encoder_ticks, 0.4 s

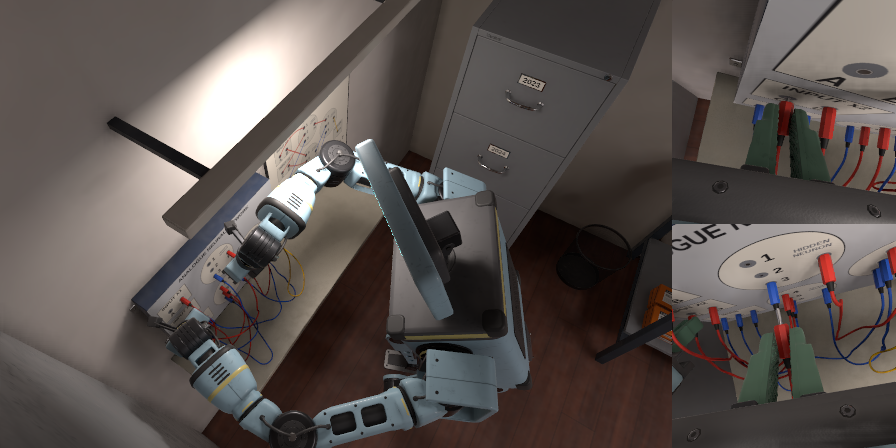R joints 139 4 -94 76 -97 90 -82, 596 16 336, 47 -10 -88, -43 -89 -12, 11. L joints 115 28 -81 66 -93 63 -166, 720 148 224, 42 -36 -83, -42 -89 18, 11. Torso joints 399. Base. Camera 280 481 1346, 6 -54 -84, -99 -13 1
3628,2093,978,2908,946,3068,1118,11,3357,2369,1130,2796,990,2766,163,11,399,0,0,2048

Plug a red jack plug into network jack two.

3627,2095,978,2910,945,3065,1113,1,3356,2354,1131,2774,987,2757,156,0,399,0,0,2048
